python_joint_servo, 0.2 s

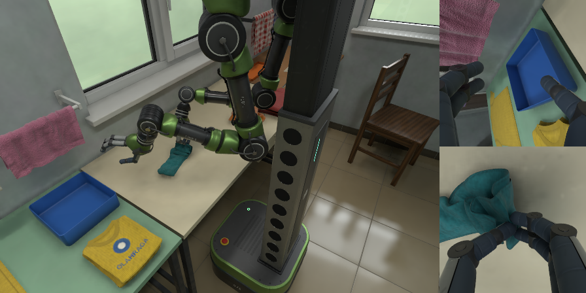R joints -36 5 94 31 -80 121, 409 81 204, 0 -6 -100, 9 -99 6, 0, tips 0 -4 141, 12 6 144, -12 7 145. L joints 38 -21 136 10 -92 1, 415 435 376, 78 45 -44, -29 -37 -88, 70, tips 0 44 146, 12 -44 147, -12 -43 147. Torso joints 658. Base. Camera -327 809 979, 46 -63 -62, -82 -57 -3
right.servo_j([-0.631, 0.084, 1.643, 0.547, -1.390, 2.106])
right.gripper.move(0.000)
right.move_thumb(0.000, -0.004, 0.141)
right.move_index(0.012, 0.006, 0.144)
right.move_middle(-0.012, 0.007, 0.145)
left.servo_j([0.661, -0.360, 2.382, 0.170, -1.613, 0.012])
left.gripper.move(0.070)
left.move_thumb(0.000, 0.044, 0.146)
left.move_index(0.012, -0.044, 0.147)
left.move_middle(-0.012, -0.043, 0.147)
torso.move(0.658)
base.move(0.000, 0.000, 0.000)

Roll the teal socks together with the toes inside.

right.servo_j([-0.637, 0.089, 1.641, 0.536, -1.394, 2.114])
right.move_thumb(0.000, 0.012, 0.132)
right.move_index(0.012, -0.008, 0.137)
right.move_middle(-0.012, -0.009, 0.137)
left.move_thumb(0.000, 0.044, 0.145)
left.move_middle(-0.012, -0.044, 0.147)
